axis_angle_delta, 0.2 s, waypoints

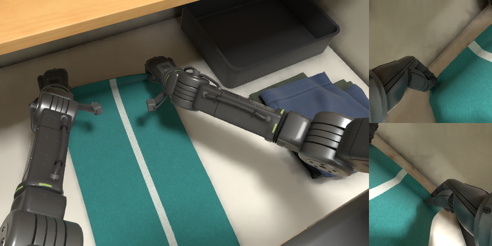R 628 -98 30, 34 0 -94, 94 -4 34, 0, tips 14 46 103, 13 55 105, 5 38 53, -8 36 47, -18 35 43. L 676 110 35, 34 -8 -94, -92 21 -35, 0, tips 14 -32 104, 19 -42 105, 3 -41 106, -10 -39 103, -24 -40 92. Base. Camera 130 184 737, 41 -35 -84, -49 -87 13

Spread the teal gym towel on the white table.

right position: 0.2 -0.2 -0.3; rotation: -0.51 -0.02 -0.86 0.2; thumb: 0.6 3.6 -2.7; index: 0.7 -3.8 -2.3
left position: 0.2 0.1 -0.3; rotation: 0.85 0.32 0.41 0.2; thumb: 0.5 -4.0 -2.7; index: -0.4 2.5 -1.5; middle: 0.1 1.3 -0.8; ring: 0.0 0.0 0.0; little: 0.0 0.0 0.0
base: 0.0 0.0 0.0
